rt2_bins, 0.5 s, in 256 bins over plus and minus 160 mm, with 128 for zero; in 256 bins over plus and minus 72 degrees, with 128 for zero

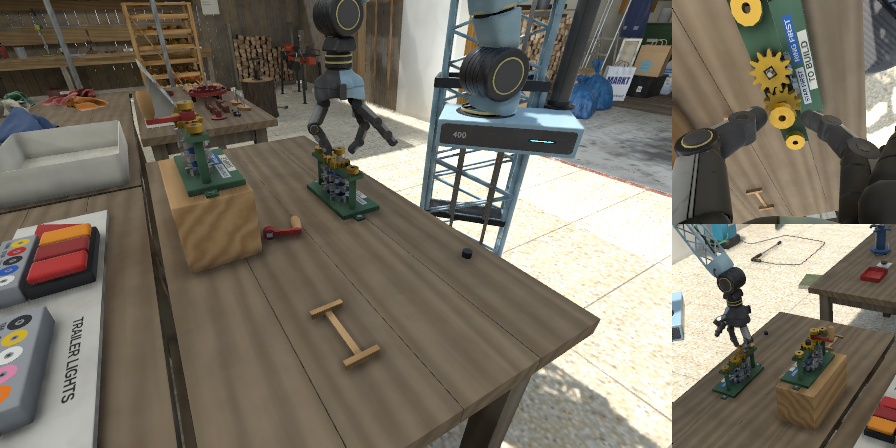R 405 -326 161, 0 0 -100, -48 88 0, 37, tips 0 -31 176, 30 124 157, 0 29 178, -30 124 157. Base. Camera 1179 -36 436, -79 -31 -52, -36 93 -2

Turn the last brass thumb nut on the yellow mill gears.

0 128 128 128 128 128 124 212 128 133 128 128 128 128 128 122 128 128 128 128 128 128 128
